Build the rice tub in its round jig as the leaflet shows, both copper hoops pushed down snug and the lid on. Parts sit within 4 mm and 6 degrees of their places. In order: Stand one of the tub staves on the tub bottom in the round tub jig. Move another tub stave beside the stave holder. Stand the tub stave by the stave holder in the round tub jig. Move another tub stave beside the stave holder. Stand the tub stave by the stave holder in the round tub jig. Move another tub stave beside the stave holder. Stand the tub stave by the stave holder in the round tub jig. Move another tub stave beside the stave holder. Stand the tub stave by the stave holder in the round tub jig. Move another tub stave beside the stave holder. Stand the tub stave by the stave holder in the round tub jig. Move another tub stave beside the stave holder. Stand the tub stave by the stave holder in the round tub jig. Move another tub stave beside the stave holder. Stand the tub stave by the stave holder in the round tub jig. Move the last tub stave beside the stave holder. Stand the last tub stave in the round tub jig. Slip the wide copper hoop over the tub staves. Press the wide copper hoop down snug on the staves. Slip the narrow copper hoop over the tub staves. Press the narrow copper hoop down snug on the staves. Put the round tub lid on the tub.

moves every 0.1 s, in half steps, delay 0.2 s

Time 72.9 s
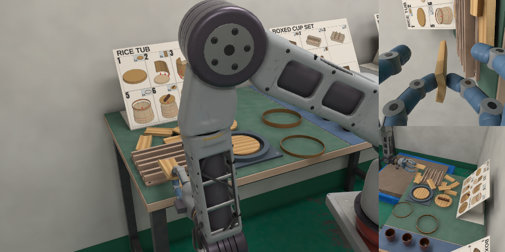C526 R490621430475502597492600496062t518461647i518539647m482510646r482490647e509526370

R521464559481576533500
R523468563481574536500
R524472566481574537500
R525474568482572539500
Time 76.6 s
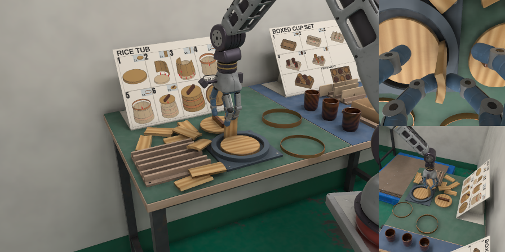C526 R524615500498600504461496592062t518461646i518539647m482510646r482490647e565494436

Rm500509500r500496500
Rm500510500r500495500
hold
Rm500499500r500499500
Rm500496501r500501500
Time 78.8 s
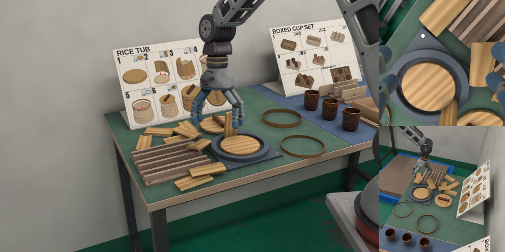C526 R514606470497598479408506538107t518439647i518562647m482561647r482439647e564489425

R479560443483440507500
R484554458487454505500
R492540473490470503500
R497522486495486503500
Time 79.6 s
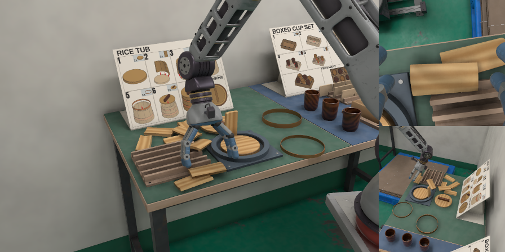C526 R507623451510592462403499474114t518435647i518565646m482565647r482435647e550498430

R500510500502500499500
R498520501503500501500
R497530499503500501500
R499534498503500501500
R497532499
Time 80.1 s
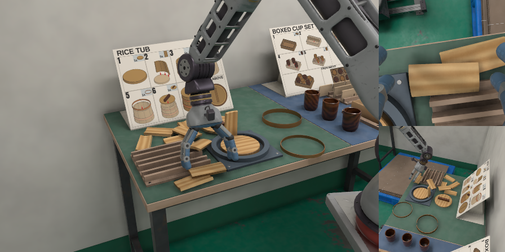C526 R507625451509592463403500474114t518435647i518565646m482565647r482435647e549499430

R497522499
hold
hold
hold
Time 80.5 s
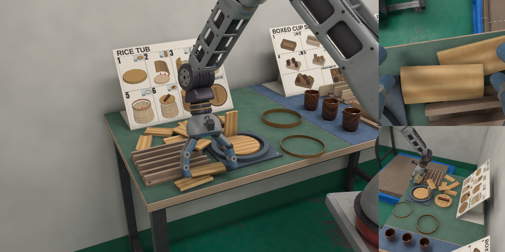C526 R507632451509593464403500475114t518435647i518565646m482565647r482435647e546502432

Rt500505500i500496500m500490501r500510501
hold
Rt500504500m500490501r500510501
Rt500501500m500492499r500508499
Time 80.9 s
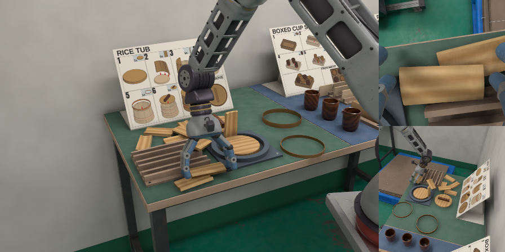C526 R507632451509593464403500474110t518437647i518563646m482561648r482439648e546502432

Rm500492499r500508499
Rr500508500
hold
Rm500492501
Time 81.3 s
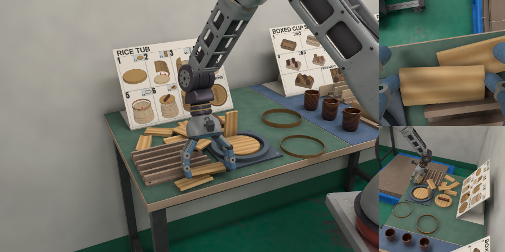C526 R507632451509593464403500474106t518439647i518561646m482556647r482444647e546502432

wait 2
R500494500
R500486500
R500480500
R500476500
R500476500
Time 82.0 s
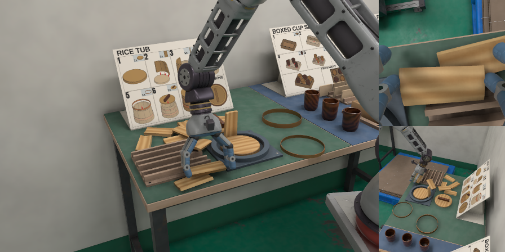C526 R507630451509593464403500474106t518439647i518561646m482556647r482444647e547501431

R500482500
R500492500
hold
hold
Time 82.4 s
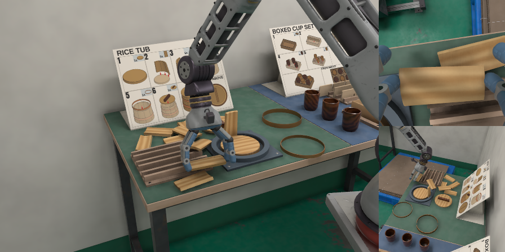C526 R507626451509593464403500474106t518439647i518561646m482556647r482444647e549499430

R486496491500492500500
R471490479500480500500
R457490466500464500500
R447492460501448502500
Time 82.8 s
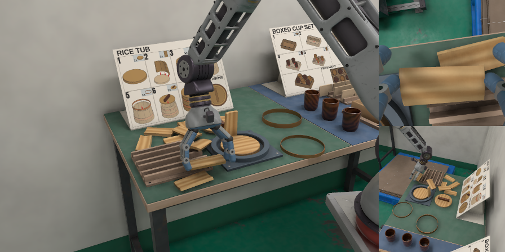C526 R506625450510593464404499472106t518439647i518561646m482556647r482444647e548499429

R441498454501436502500
R440502453500430500500
R440510453500428500500
R441518454501430502500
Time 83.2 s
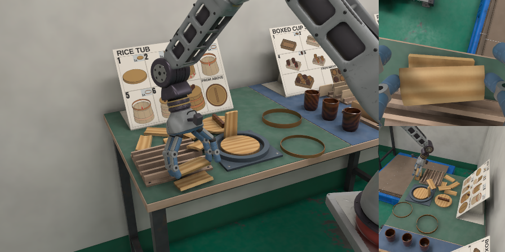C526 R495624442521593471420499440106t518439647i518561646m482556647r482444647e540501422

R450526461501440502500
R458532468501452502500
R472532477500468500500
R483528486500484500500
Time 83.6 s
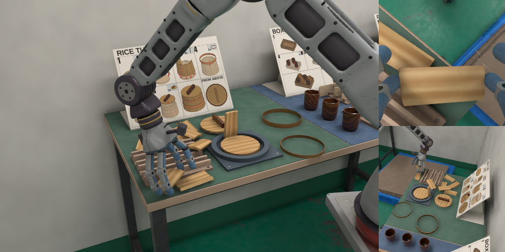C526 R483627433532593485460500408106t518439647i518561646m482556647r482444647e528507414

R493520495
R499514498
hold
hold
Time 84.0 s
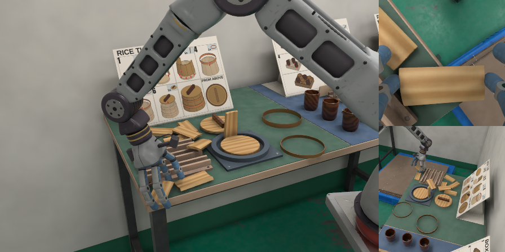C526 R479633430534593491475500403106t518439647i518561646m482556647r482444647e523512411

hold
Rt500498500i500501500m500508500r500492500
hold
Rm500509499r500491499
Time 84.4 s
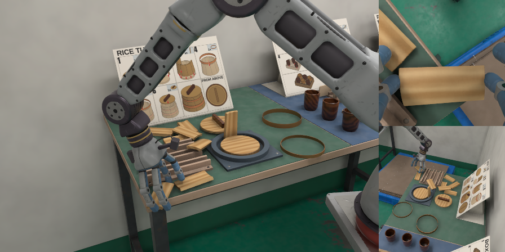C526 R479634430534593491474500403106t518439647i518561646m482556647r482444647e523512412

Rm500504500r500496500
Rm500499500r500501500
Rm500498500
hold
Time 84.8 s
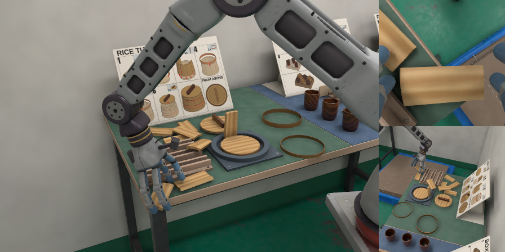C526 R479634430534594491474500403108t518437647i518562646m482565647r482435647e523512412

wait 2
R499490498
R498478496503498501500
R498468488509498500500
R497468477520496498500
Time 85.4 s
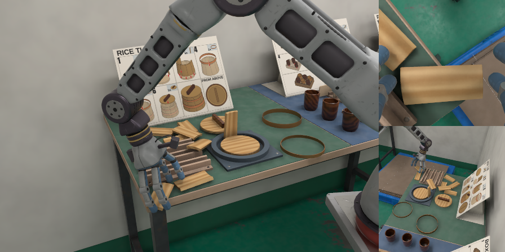C526 R479632429534594491474500403108t518437647i518562646m482562646r482437647e523512411

R494474467540494499500
R492488459558490498500
R493500458571488496500
R494510460578488497500
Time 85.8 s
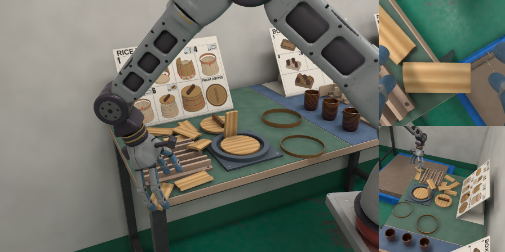C526 R478626424535593513478521405108t518437647i518562646m482563646r482437647e525507403

R493516463580488497500
R494520467583486498500
R494526472583486498500
R495530473580486497500
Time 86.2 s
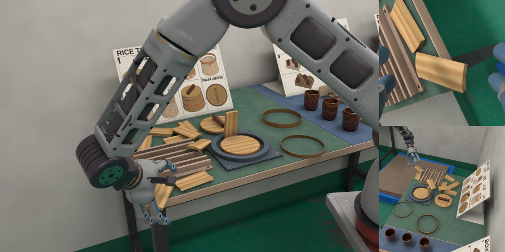C526 R477628418533570563486570430108t518437647i518562646m482563646r482437647e519511383

R497536477578488497500
R498538479572490498500
R499536485555492497500
R501530490538494498500
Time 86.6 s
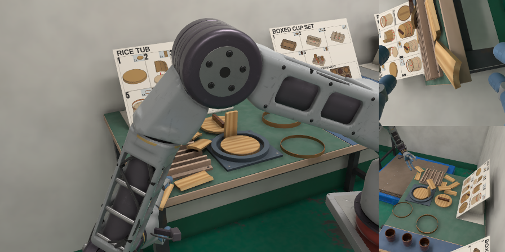C526 R475633413526522594492597479108t518437647i518562646m482563646r482437647e506534365

R502518495
R501506497506498499500
R501500502502500499500
hold
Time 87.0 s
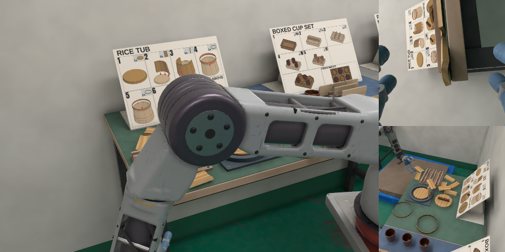C526 R475637411523500597492600502108t518437647i518562646m482563646r482437647e500552359

Rt500501500i500497500m500498500r500501500
R501500506t500505500i500494500m500494500r500505500
R503502514t500508500i500491500m500491500r500508500
R505504522t500510500i500489500m500489500r500510500
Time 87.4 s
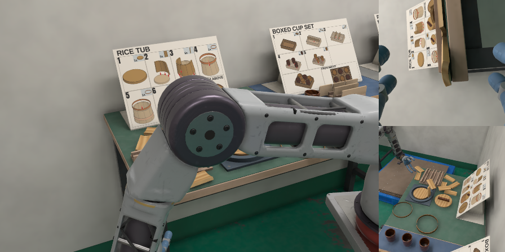C526 R475638411523499597493600502107t518438647i518561646m482562646r482438647e500553359

R507504526499500498500t500509500i500489500m500489500r500511500
R505502527t500507500i500488500m500488500r500512500
R504500525t500505500i500488500m500488500r500512500
R504502520t500505500i500494500m500495500r500511500
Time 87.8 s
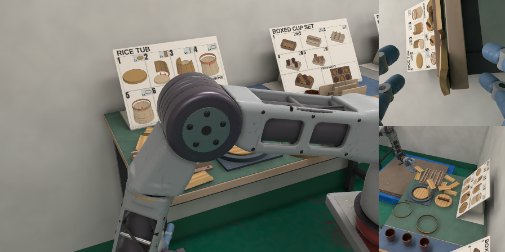C526 R476638416523499597494600502083t518449647i518549646m482549646r482449647e499553362

R505500513t500507500i500495500m500495500r500505500
Rt500508500m500496500r500504500
Rt500499500i500495500m500495500r500505500
Rt500512498i500477496m500476496r500524495
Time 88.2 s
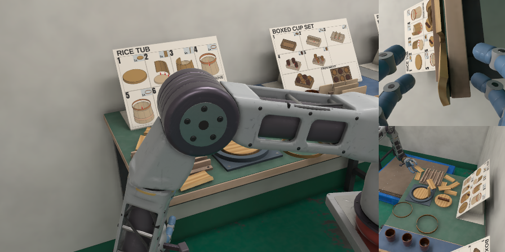C526 R477638420523500597494600502068t518456647i518540646m482541646r482460647e499552365

Rt500502500i500499500m500499500r500501500
Ri500505501m500493501r500506501
Ri500513502m500492503r500508503
Rm500488500r500512500
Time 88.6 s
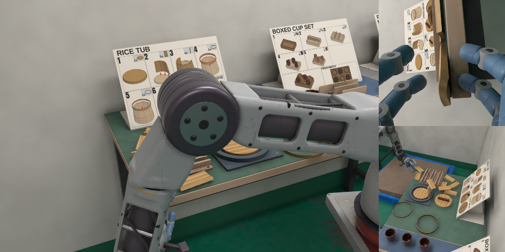C526 R477638420523500597494600502049t518463646i518529645m482529645r482472645e499552365

Rm500486499r500514499
Rm500485497r500515497
Rm500486497r500514497
Rm500487497r500513497
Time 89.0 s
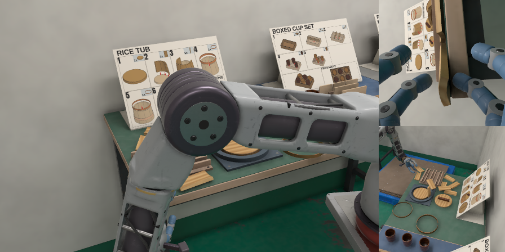C526 R477638420523500597494600502062t518461647i518539647m482518647r482482647e499552365

Rm500488497r500511497
Rm500486495r500515495
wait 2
R500490500m500486494
R503476501
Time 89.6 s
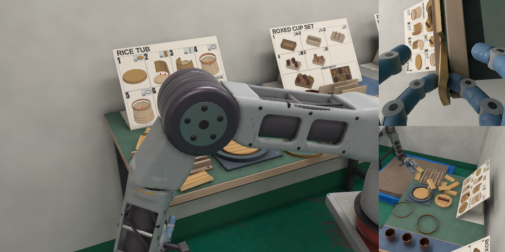C526 R477638420523500597494600502062t518461647i518539647m482510646r482490646e499552365

R514456509495502503500
R528442522488504507500
R548430542474508512500
R565426561466510516500
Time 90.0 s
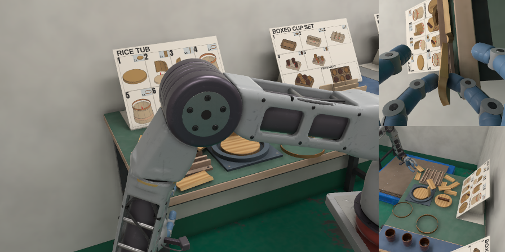C526 R478633420523501597493600501062t518461647i518539647m482510646r482490647e500546366

R577430572459512520500
R581440579453514523500
R586448583452514524500
R588456587452514524500
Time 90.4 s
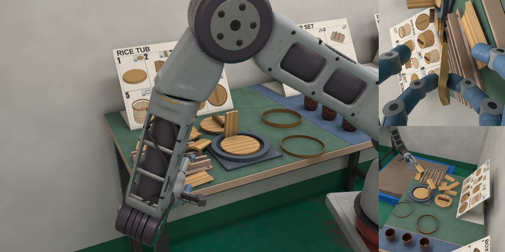C526 R491619432528527592481596478062t518461647i518539647m482510646r482490647e514517377

R587464589452514524500
R587468594452514521500
R587474594452514521500
R586478597452512524500
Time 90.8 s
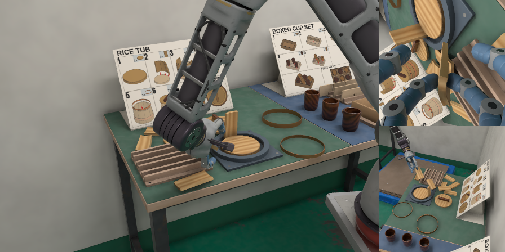C526 R510610451528562573462577449062t518461647i518539647m482510646r482490647e542492395

R584482598454512525500
R580486598455512522500
R576490598457512521500
R572492600457510521500
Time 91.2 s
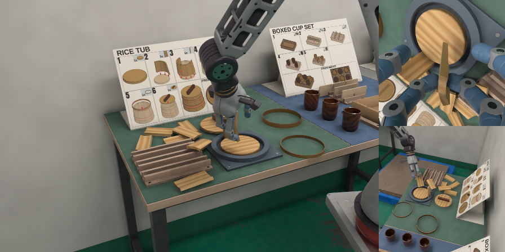C526 R529606471520588543445547431062t518461647i518539647m482510646r482490647e567482407

R557500592464500517500
R537508578474488512500
R516510551485478506500
R502510529494476501500
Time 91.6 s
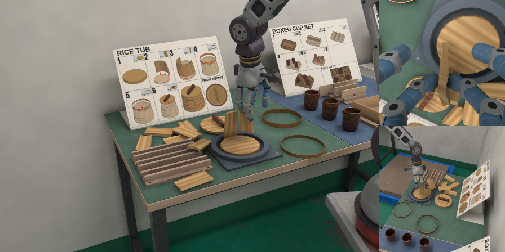C526 R544605491508599513436515425062t518461647i518539647m482510646r482490647e577483421

R495508512500482500500
hold
hold
R500504500502496499500
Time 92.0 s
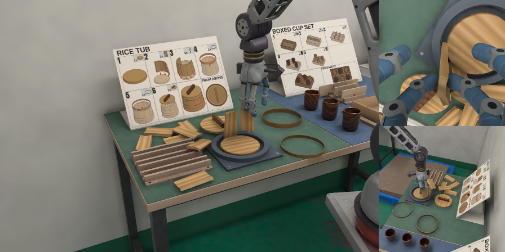C526 R545607499504600507448508415062t518461647i518539647m482510646r482490647e576487428

R498510501502490499500
R496516502502486499500
R496516505504484498500
R496514505504486498500
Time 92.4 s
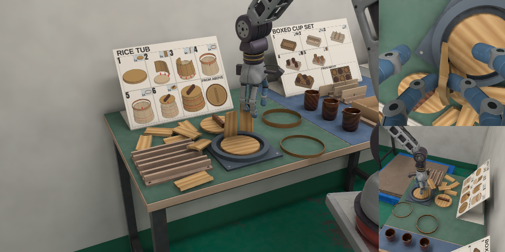C526 R545608499504600508451509413062t518461647i518539647m482510646r482490647e576487429

R495512503502490499500
R496512502500492500500
R496514502500494500500
R498514501500496500500
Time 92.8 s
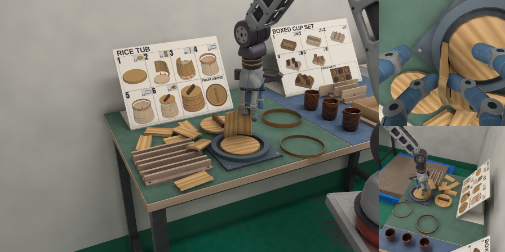C526 R544612500504599510460511409062t518461647i518539647m482510646r482490647e575488430

R498514501
R501510502500498500500
R500508500
R500506500
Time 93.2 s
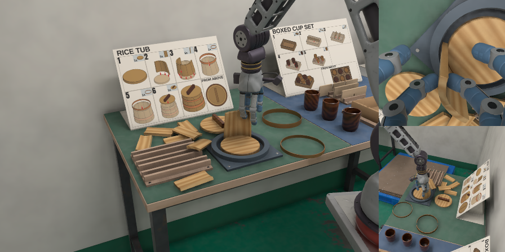C526 R543615500504599510463511408062t518461647i518539647m482510646r482490647e574489432

hold
hold
Rm500506500r500492500
Rm500509500r500491499
Rm500510500
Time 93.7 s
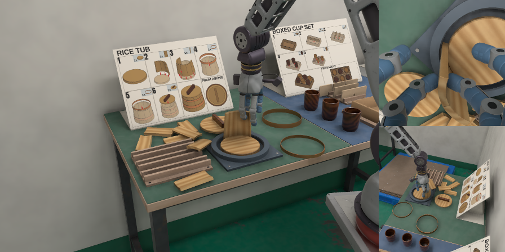C526 R543615500504599511464511407062t518461647i518539647m482510646r482490646e574489432

Rm500506501r500494500
Rm500499501r500500501
Rm500496501r500503501
Rm500496500
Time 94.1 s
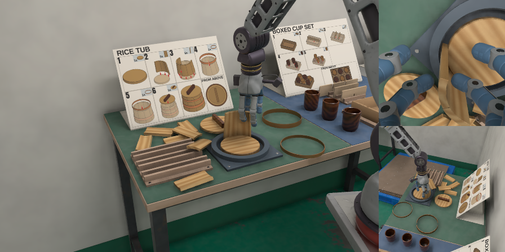C526 R543616500504599510464511407062t518461647i518539647m482519646r482482646e573490433

hold
hold
R499490498t500506500i500494500m500517500r500483500
R496476493t500503500i500497500m500521500r500479500
R483464477497506499500t500499500i500501500m500523500r500477500
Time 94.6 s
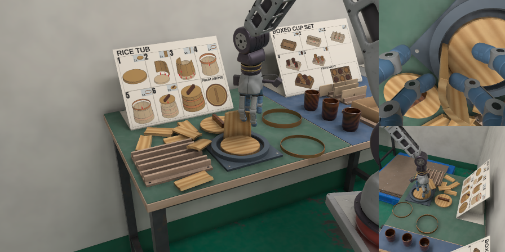C526 R543616500504599510464511407062t518461647i518539647m482515647r482485647e573490433

R468458458494512497500t500492500i500507500m500517500r500483500
R449462434490518494500t500489500i500511500m500514500r500486500
R434470415486526491500t500489500i500512500m500513500r500487500
R425484404483530489500t500489500i500512500m500512500r500488500
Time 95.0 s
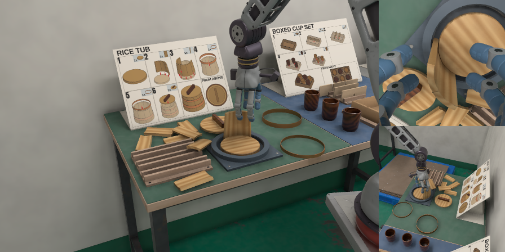C526 R540609495506600508460510409062t518461647i518539647m482538647r482462647e574487427

R424496400483532489500t500489500i500512500m500512500r500488500
R423510399483534489500t500489500i500512500m500512500r500488500
R424522398480534488500t500488499i500512499m500512499r500488499
R426536401480534488500
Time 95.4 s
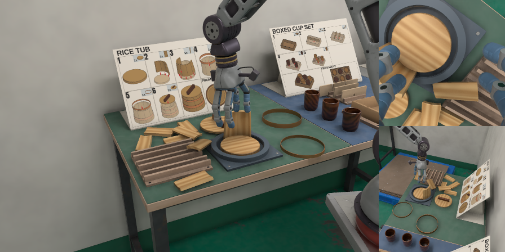C526 R525605475513599496442504418090t518447647i518553647m482553647r482447647e567486421

R429548406481534490500t500495500
R436562414482532492500i500502500
R444570426484530491500m500501500r500499500
R456564444487524493500
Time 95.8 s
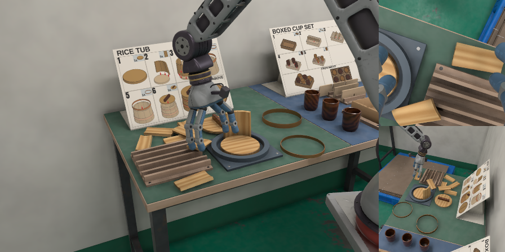C526 R509611453519596479424501435112t518435646i518564646m482564646r482436646e554491420

R470552462491516496500
R487530480
hold
R500500500
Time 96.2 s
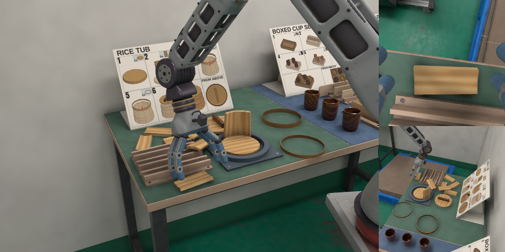C526 R500624440519592467414500450114t518435647i518565646m482565646r482435646e542500423

hold
hold
R501510502
R501520502501502502500
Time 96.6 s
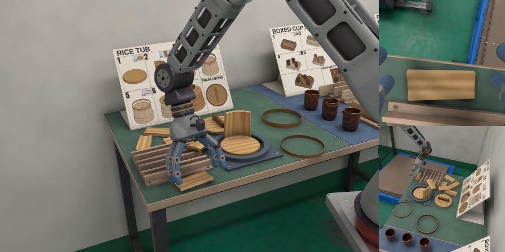C526 R499626439519592466413500450114t518435647i518565646m482565646r482435646e541501423

R501530502
R501532502
R501530502
R501520502501500502500
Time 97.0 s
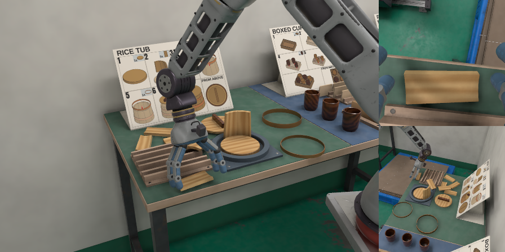C526 R499631439518592466413499451114t518435647i518565646m482565646r482435646e540502424

R500512500
R500504500
hold
hold
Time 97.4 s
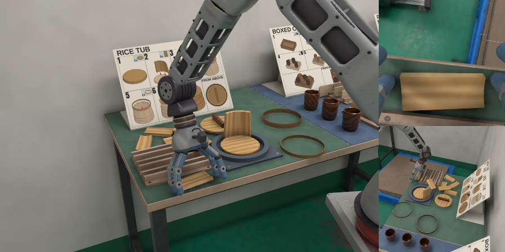C526 R499634440518593467413499451114t518435647i518565646m482565646r482435646e538504426

Rt500504500i500496500m500488501r500513501
hold
Rt500504500m500488501r500512501
Rm500490499r500515500
Rm500487500r500518501
Rr500518501
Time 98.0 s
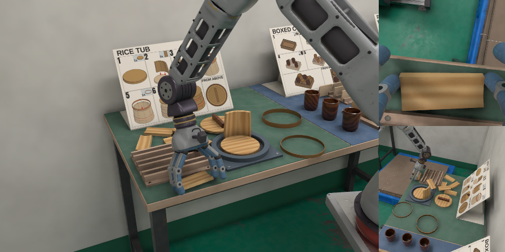C526 R499634440518593467413499451106t518439647i518561646m482556647r482443647e538504426

hold
Rm500486501
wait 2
R500494500
R500486500
R500478500
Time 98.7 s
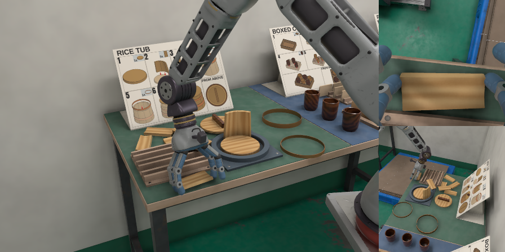C526 R499634440518593467413499451105t518439647i518561646m482556646r482445647e538504426

R500476500
R500478500
R500482500
R500490500
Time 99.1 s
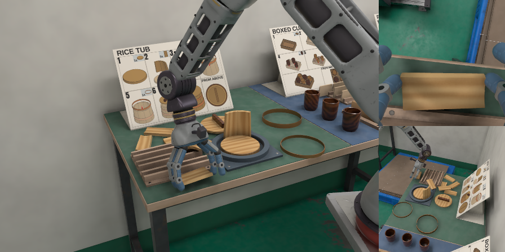C526 R499630440517593467413499451105t518439647i518561646m482557646r482445647e540502425

hold
hold
R498502492500488500500
R496502484500474500500
